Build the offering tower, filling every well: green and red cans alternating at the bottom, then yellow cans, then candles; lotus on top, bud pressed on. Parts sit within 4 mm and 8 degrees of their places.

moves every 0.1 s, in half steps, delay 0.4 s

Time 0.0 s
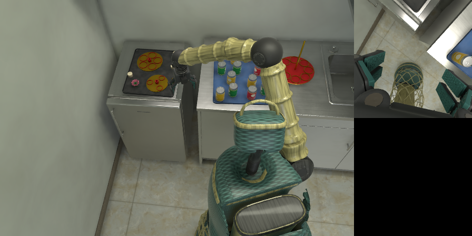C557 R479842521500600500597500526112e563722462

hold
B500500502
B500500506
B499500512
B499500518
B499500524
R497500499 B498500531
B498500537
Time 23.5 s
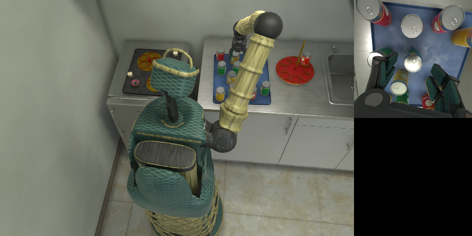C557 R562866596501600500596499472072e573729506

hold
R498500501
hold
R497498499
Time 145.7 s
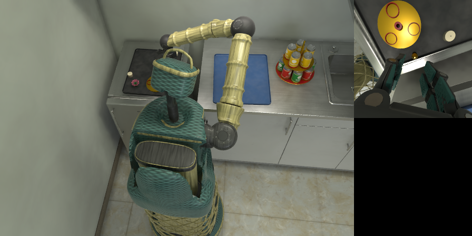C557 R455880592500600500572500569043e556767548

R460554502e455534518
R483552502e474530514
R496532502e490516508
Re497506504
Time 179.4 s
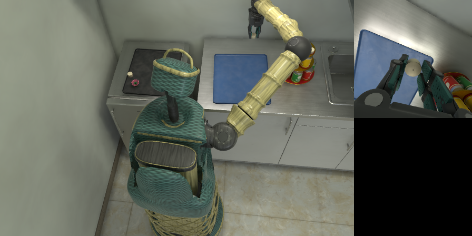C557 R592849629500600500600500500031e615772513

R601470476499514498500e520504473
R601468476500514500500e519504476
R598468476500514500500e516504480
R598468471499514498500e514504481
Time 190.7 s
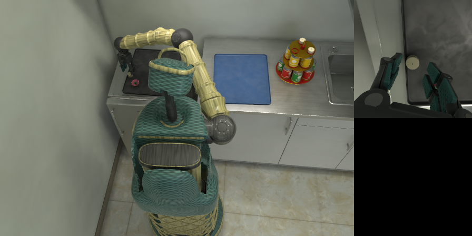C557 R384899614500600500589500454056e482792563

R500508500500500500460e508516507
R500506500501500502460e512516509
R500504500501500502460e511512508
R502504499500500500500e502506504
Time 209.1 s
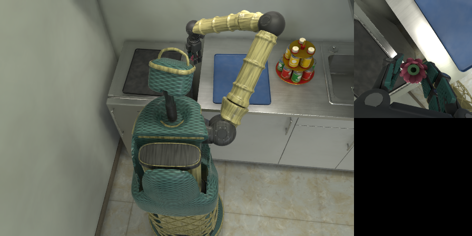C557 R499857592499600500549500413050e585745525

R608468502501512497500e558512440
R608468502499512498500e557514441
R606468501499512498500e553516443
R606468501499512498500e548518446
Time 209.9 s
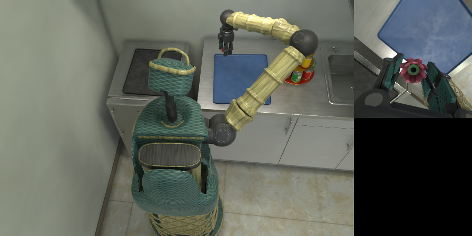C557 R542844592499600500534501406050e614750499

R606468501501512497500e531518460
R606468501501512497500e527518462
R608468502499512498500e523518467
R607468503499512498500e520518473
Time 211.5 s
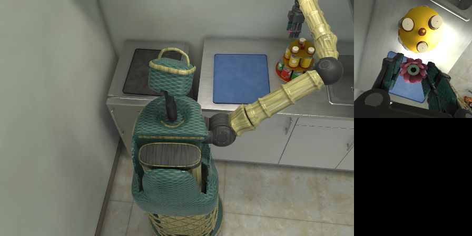C557 R637816593498600500500500400050e635765473

R516532500e507514501
R504524500
hold
R497498499
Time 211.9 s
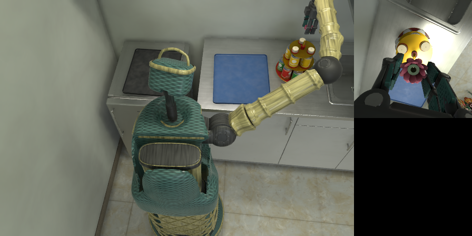C557 R656812593499600500497500400050e635767475

hold
hold
hold
R496498500
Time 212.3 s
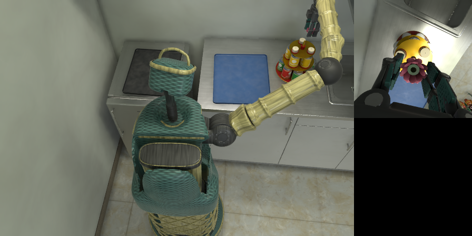C557 R659817593500600500497500400050e636769475

R496496500
hold
hold
R497500499
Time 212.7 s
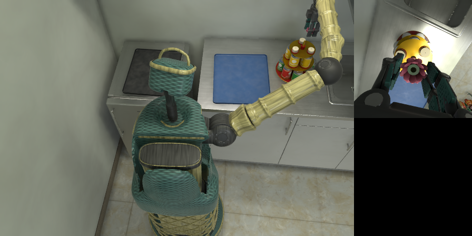C557 R659817593500600500497500400050e636768475

hold
R493504499
R485514497
R479526495
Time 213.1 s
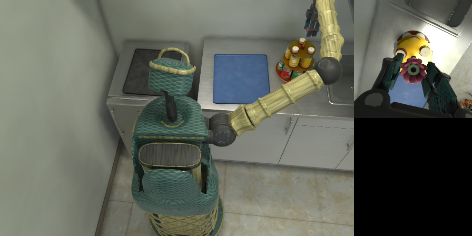C557 R659816594500600500497500400050e636768475

R482536496
R486536496
R493532499
R496524500e508516498
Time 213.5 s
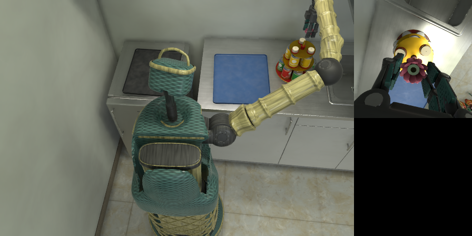C557 R657819593500600500497500400050e636769475

R497518499
R497512499
R497510499
R497510499
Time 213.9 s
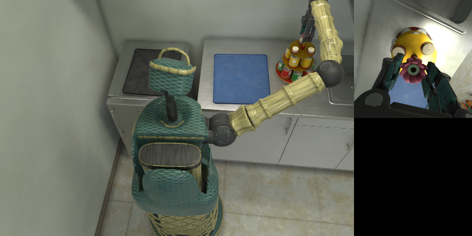C557 R655827593500600500497500400050e637771473

hold
hold
hold
R497512499
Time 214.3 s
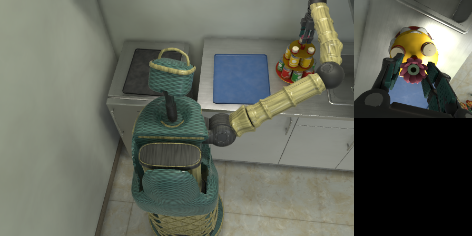C557 R655830593500600500497500400050e639773473

R497524499
R498526501
R498518501
R498514501
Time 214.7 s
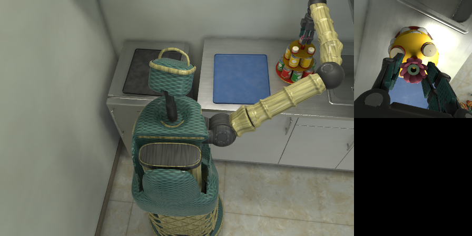C557 R655830593500600500497500400050e639773473

R497510499
R496506500
R497502499500500500519
hold
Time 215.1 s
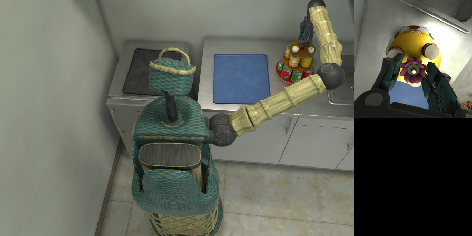C557 R655836593500600500497500400050e639775473

R498500501
hold
R497494499
R497472499e500498500
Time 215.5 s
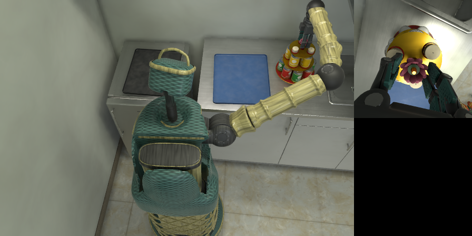C557 R655837593500600500497500400064e640775473

R493448499
R477440499
R454448500500500500500
R425468500e491480496
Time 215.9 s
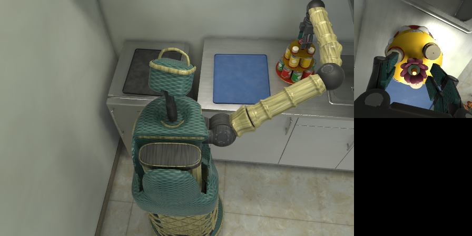C557 R655836593500600500497500400070e640775473

R402490501e494488497
R391510501500498500500e495490498
R390522499500496500500e495492503
R392530498498496501500e495492507
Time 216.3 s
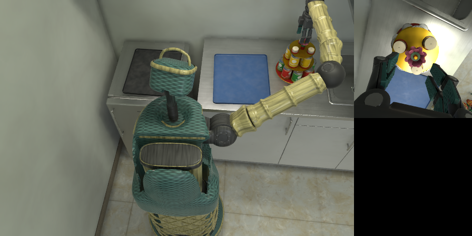C557 R649825593500600500497500400070e638770473

R394534499499496503500e493492513
R397536500501494502500e490490515
R400536500501494502500e486488519
R395532501499494503500e482484526
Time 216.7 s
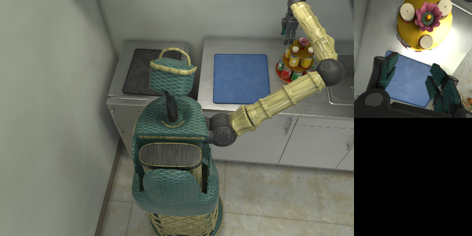C557 R626828593501600500499500400070e636767473

R390532499499496503500e481482531
R390532499501496502500e477480533
R393532500501494502474e475480537
R395534501501494502500e470480541
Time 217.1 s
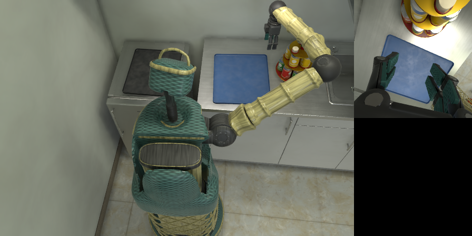C557 R604836593501600500503500400070e633764476

R395534501501494502500e468480545
R393532500e463480550
R390532499501496502500e458480553
R393532500501494502500e455482555
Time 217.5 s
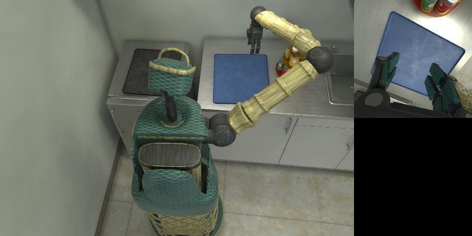C557 R580843593501600500507500400058e628759484

R395532501499494503500e452484558
R394532502499494503500e449484560
R394534502501494502500e444484560
R393534500e440486561
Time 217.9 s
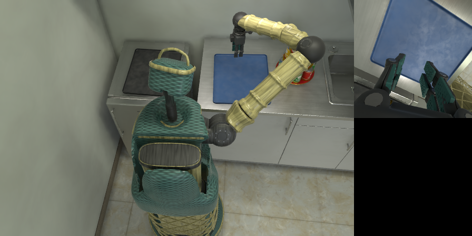C557 R557850593501600500510500401044e619754495

R393532500501496502500e438490562
R393532500501494502500e434492562
R394534502501494502500e429494562
R395534501501494502500e426498561
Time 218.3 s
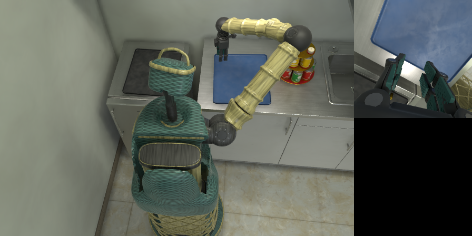C557 R535857593501600500515500401044e607750508

R393532500501494502500e424500560
R393532500501496502500e420502558
R394534502501496502500e417506557
R394534502501494502500e416510555
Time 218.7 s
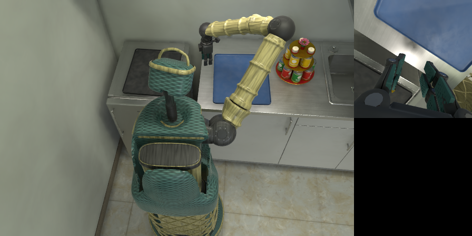C557 R512864593501600500518500402044e592747521

R392534503e413512553
R392534503501496502500e411516549
R395536501501496502500e413518546
R409544500e418524543
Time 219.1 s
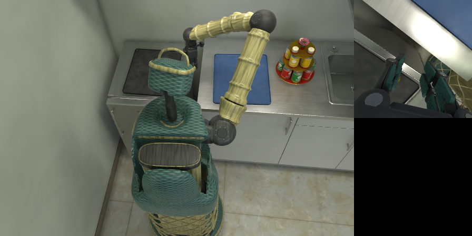C557 R489871593501600500522500402044e575747534

R426552502501498502500e430528539
R457558501e451530531
R480554502e472526524
R496534500e489516513
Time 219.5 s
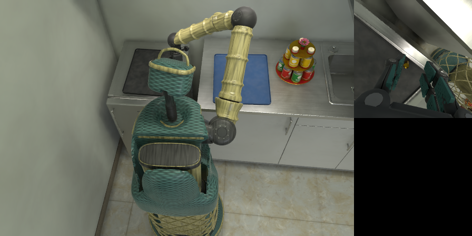C557 R467879593501600500525500403044e555750545

Re497504504
hold
hold
hold
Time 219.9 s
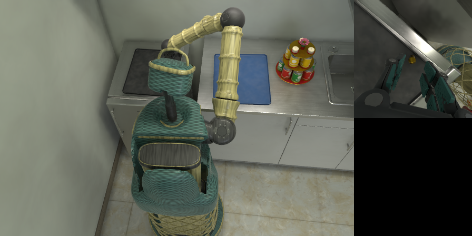C557 R459890593501600500525500403044e544756552

hold
R502500499
hold
R502502499
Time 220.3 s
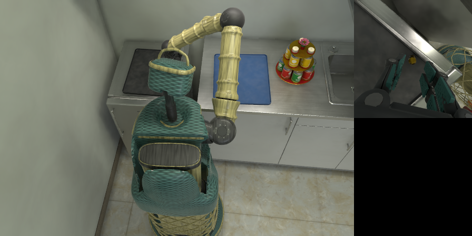C557 R459891593500600500525500403044e543757552

hold
R500500500
hold
R498510501
R496532502
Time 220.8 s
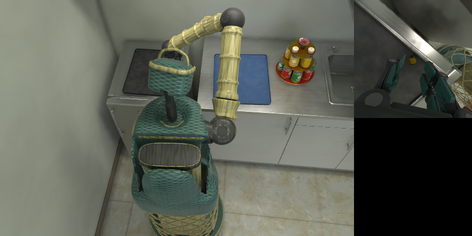C557 R459891593500600500525500403044e543757552

R496552500e482528521
R496562500
R498552501
R500534500
R500516500500500500460
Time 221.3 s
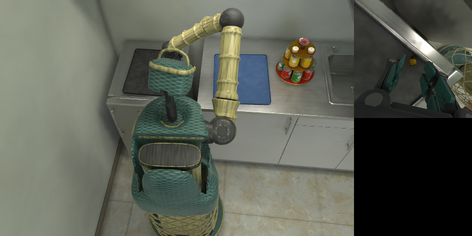C557 R459894593500600500525500403044e542758554

R500508500500500500460
R500504500500500500461
hold
hold
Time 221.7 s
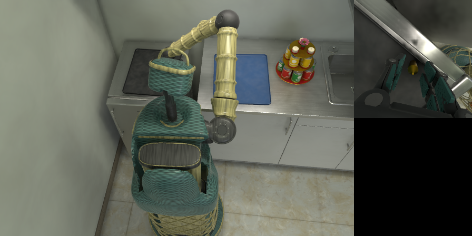C557 R459905593500600500525500403044e538764558

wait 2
R499478498e512492493
R502450499e525478484
R516424500e541462471
R534412500e557454462
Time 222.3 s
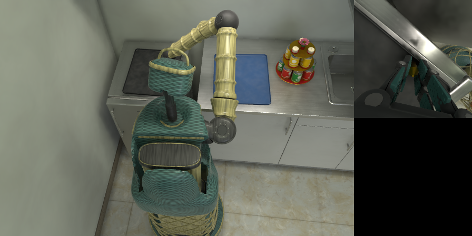C557 R459906593500600500525500403018e537764558

R558416498e573456455
R578426500500502500500e584464454
R591442500e590472453
R598452499497504499500e589478451
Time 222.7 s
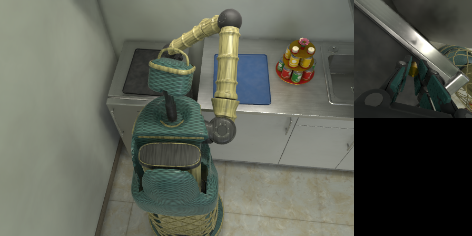C557 R460897593500600500525500403018e542760554

R599458498497504499500e587484450
R600460500499504498500e586488448
R605462499499506498500e584490445
R605464499499506498500e582494441
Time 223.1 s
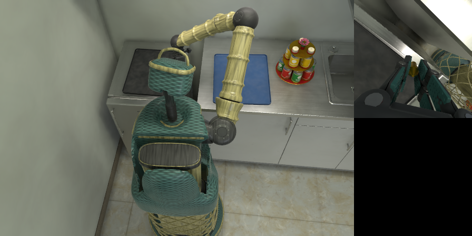C557 R475880593499600501525501403018e560751544

R603462500499504498500e581496439
R602462499499504498500e576500440
R602462499499506498500e575502438
R604462498499506498500e570504436
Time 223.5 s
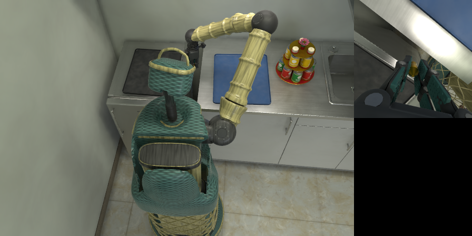C557 R494873593499600500522500402018e579748532

R603462500499504498500e566506437
R601462501499504498500e561510437
R603462500499506498500e559512438
R604462498499506498500e555514438
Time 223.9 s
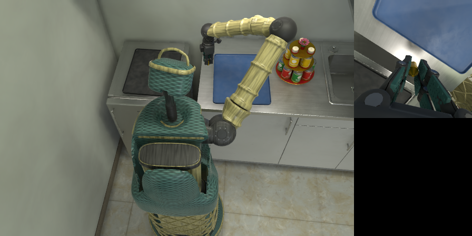C557 R519863592499600500518500402018e596749519

R605462499499506498500e551514440
R603462500499506498500e546518443
R601462501e542518447
R603462500501504497500e540520448
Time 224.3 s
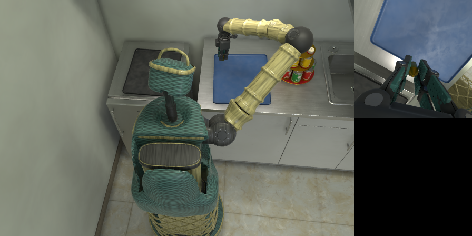C557 R542855592499600500514500401018e611751504

R603462500501506497500e535518451
R603462500499506498500e530518456
R603462500499506498500e528518460
R603462500e525518463
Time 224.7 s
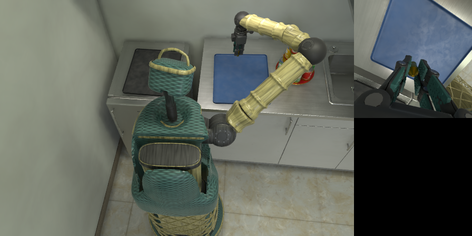C557 R564847592499600500511500401018e622755491

R603462500499504498500e521518468
R603460500499506498500e519516472
R603460500498506496500e514514476
R603460500500506496500e512512480
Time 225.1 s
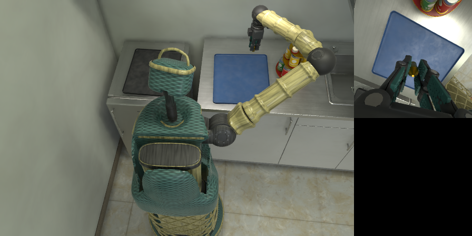C557 R586839592499600500507500400018e629760481

R603462500501506497500e509510484
R603460500499506498500e508508489
R603460500e506506494
R603462500499504498500e504504498
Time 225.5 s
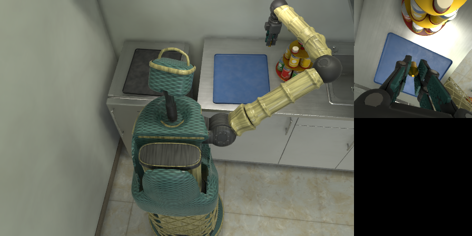C557 R609830592499600500503500400018e634764474

R603462500501504497500e499500503
R600462500e498500508
R584474499500502496500e499502510
R564492499e501504511
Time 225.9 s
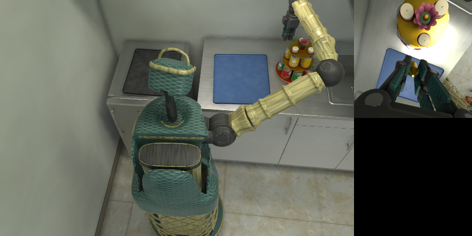C557 R631822592499600500500500400018e636767471

R537516500e504510507
R516532500
R504524500
R500506500500500500500
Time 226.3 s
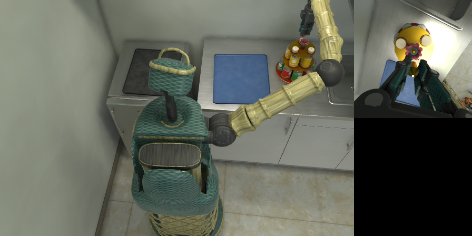C557 R652815591499600500498500400018e636768472

hold
hold
hold
hold
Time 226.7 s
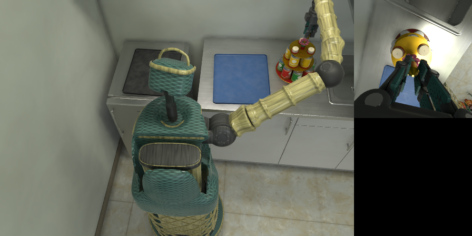C557 R657820591500600500497500400018e637770473

R496496500
R494496501
hold
hold
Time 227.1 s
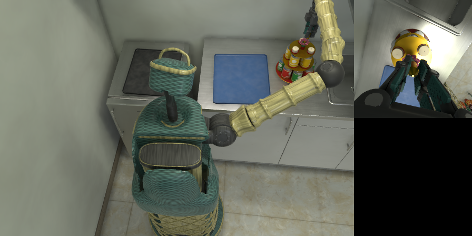C557 R657820591500600500497500400018e637770473

hold
R492512502
R487522505
R489526504
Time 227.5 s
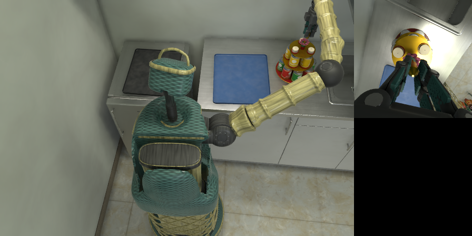C557 R656819592500600500497500400018e637770473

R494524501
R497520499
R499514498
R500512500
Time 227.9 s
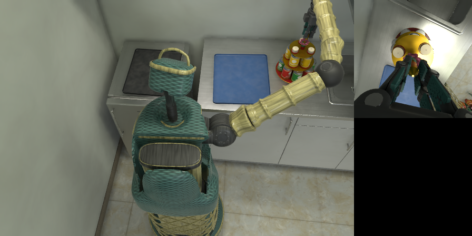C557 R656822592500600500497500400018e637770473

R498510501
hold
R497500499
hold
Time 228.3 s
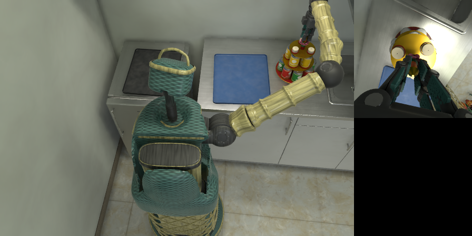C557 R655827592500600500497500400018e638771473

hold
R498498501
hold
hold
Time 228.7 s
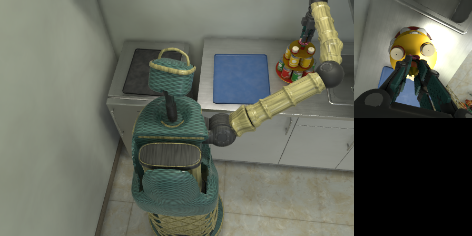C557 R655828592500600500497500400018e638772473

R500498500
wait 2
R498506501e504508500
R498512501e506512499
R498516501
R498520501
hold
